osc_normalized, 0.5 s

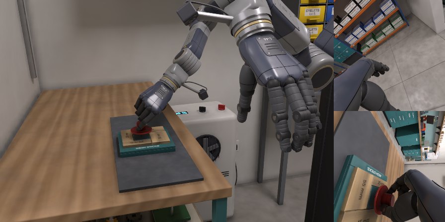R 504 -252 75, 43 -43 -79, 70 71 -1, 10, tips 16 30 124, 15 66 125, 6 45 63, -10 43 56, -22 42 51. L 506 246 237, 0 0 -100, -14 -99 0, 96, tips 15 12 123, 21 -106 124, 4 -106 125, -13 -107 122, -28 -104 102. Base. Camera 831 571 421, -42 -85 -33, -89 46 -4

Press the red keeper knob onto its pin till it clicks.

[0.004, 0.008, -0.011, -0.011, 0.009, 0.000, 1.00, -0.010, -0.001, 0.001, 0.000, 0.000, 0.000, 0.000, 0.000, 0.000, 0.000, 0.000, 0.000, 0.000, 0.000, 0.000, 0.000, 0.000, 0.000, 0.000, 0.000, 0.000, -1.00, 0.000, 0.000, 0.000, 0.000, 0.000, 0.000, 0.000, 0.000, 0.000, 0.000, 0.000, 0.000, 0.000, 0.000, 0.000, 0.000, 0.000, 0.000]
